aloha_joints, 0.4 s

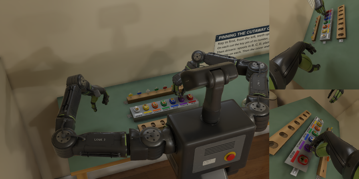R joints 88 37 -91 81 122 -67 -55, 500 -101 865, -7 1 -100, -4 100 1, 1, tips 15 39 124, 23 56 125, 6 55 125, -10 43 56, -22 42 51. L joints 99 77 -87 99 114 -71 -33, 450 340 953, -1 0 -100, -58 81 1, 50, tips 15 -15 125, 24 -79 125, 6 -80 126, -10 -40 66, -21 -39 59. Torso joints 316. Base. Camera -745 488 1998, 75 -20 -63, -29 -96 -4
[1.734, 1.339, -1.519, 1.726, 1.985, -1.236, -0.575, 0.52, 0.015, -0.015, 0.125, 0.024, -0.079, 0.125, 0.006, -0.080, 0.126, -0.010, -0.040, 0.066, -0.021, -0.039, 0.059, 1.543, 0.650, -1.581, 1.407, 2.125, -1.174, -0.954, 0.01, 0.015, 0.039, 0.124, 0.023, 0.056, 0.125, 0.006, 0.055, 0.125, -0.010, 0.043, 0.056, -0.022, 0.042, 0.051, 0.316, 0.000, 0.000, 0.000]

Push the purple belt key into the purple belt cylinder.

[1.735, 1.341, -1.518, 1.729, 1.985, -1.235, -0.574, 0.52, 0.015, -0.015, 0.124, 0.024, -0.079, 0.125, 0.006, -0.079, 0.126, -0.010, -0.040, 0.066, -0.021, -0.039, 0.059, 1.542, 0.651, -1.583, 1.409, 2.123, -1.172, -0.952, 0.19, 0.015, 0.030, 0.124, 0.023, 0.063, 0.126, 0.006, 0.063, 0.125, -0.010, 0.041, 0.063, -0.021, 0.040, 0.057, 0.316, 0.000, 0.000, 0.000]
